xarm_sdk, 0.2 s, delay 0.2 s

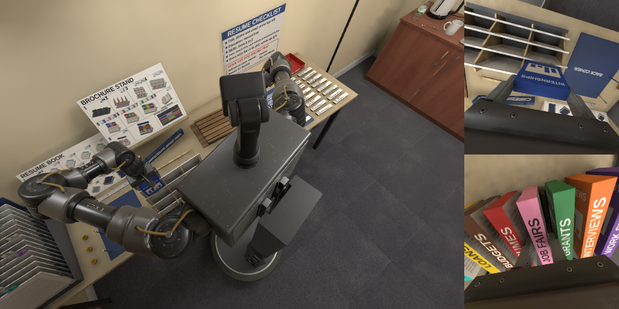R 266 -347 89, -25 6 -97, -21 -98 0, 30. L 464 203 238, 7 -1 -100, 20 98 0, 94. Base. Camera -107 215 1184, 34 -35 -87, -76 -65 -3
right.set_servo_cartesian([266.3, -347.2, 88.6, -179.8, 14.8, -12.1])
right.set_gripper_position(229)
left.set_servo_cartesian([463.5, 203.1, 237.6, 180.0, 4.3, 168.3])
left.set_gripper_position(730)
base.move(0.0, 0.0, 0.0)

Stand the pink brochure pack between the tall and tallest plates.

right.set_servo_cartesian([266.1, -347.4, 88.5, -179.8, 14.8, -12.1])
left.set_servo_cartesian([462.8, 202.9, 225.5, 180.0, 4.3, 168.3])
left.set_gripper_position(654)
